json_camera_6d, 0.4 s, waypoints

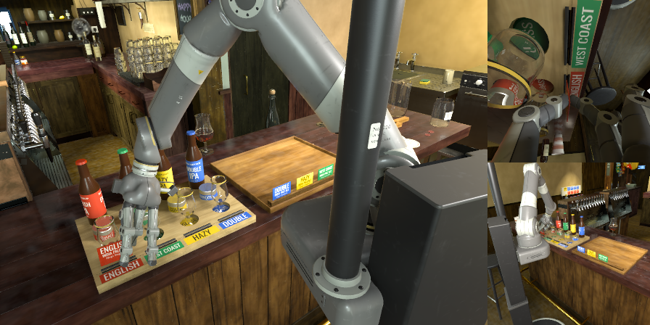R -295 192 806, -28 95 13, 56 28 -78, 0, tips 0 -11 175, 30 106 172, 0 9 178, -30 94 176. Base. Camera 622, -4 -89 -46
{"arm": {"position": [-0.295, 0.192, 0.806], "rotation": [0.780, 0.145, 0.609, 0.558, 0.277, -0.782], "gripper": 0.000, "thumb": [0.000, -0.011, 0.175], "index": [0.030, 0.106, 0.172], "middle": [0.000, 0.009, 0.178], "ring": [-0.030, 0.094, 0.176]}, "base": [0.000, 0.000, 0.000]}

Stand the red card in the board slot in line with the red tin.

{"arm": {"position": [-0.294, 0.194, 0.808], "rotation": [0.779, 0.147, 0.609, 0.558, 0.280, -0.781], "gripper": 0.000, "thumb": [0.000, -0.001, 0.170], "index": [0.030, 0.108, 0.171], "middle": [0.000, -0.008, 0.170], "ring": [-0.030, 0.095, 0.176]}, "base": [0.000, 0.000, 0.001]}
